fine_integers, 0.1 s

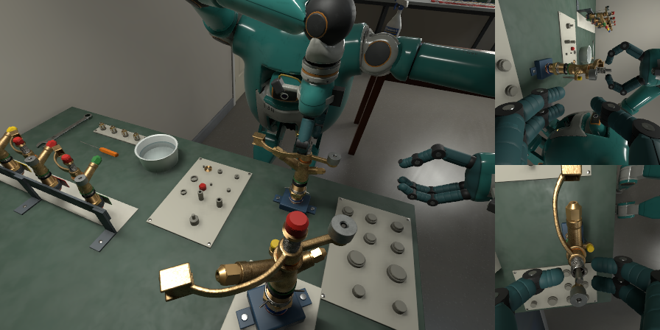R 447 135 211, -7 4 -100, -100 2 7, 28, tips 0 -23 130, 12 22 131, -12 22 131. L 450 332 200, -3 -94 -34, -9 -34 94, 30, tips 0 24 145, 12 -23 146, -12 -23 146. Base. Camera 881 174 537, -67 -27 -69, -39 92 2
44662,13500,21106,21786,-22294,-1181,2829,0,-2308,12977,1152,2239,13098,-1151,2223,13083,45020,33182,19984,19171,-1115,335,3017,0,2435,14550,1152,-2279,14641,-1151,-2305,14627,0,0,0

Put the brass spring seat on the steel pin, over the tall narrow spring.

44628,11495,22577,21780,-22289,-1158,2915,0,-2350,12981,1152,2289,13092,-1151,2273,13076,45009,33187,19986,19172,-1116,336,3044,0,2412,14545,1151,-2294,14637,-1151,-2293,14633,0,1,0
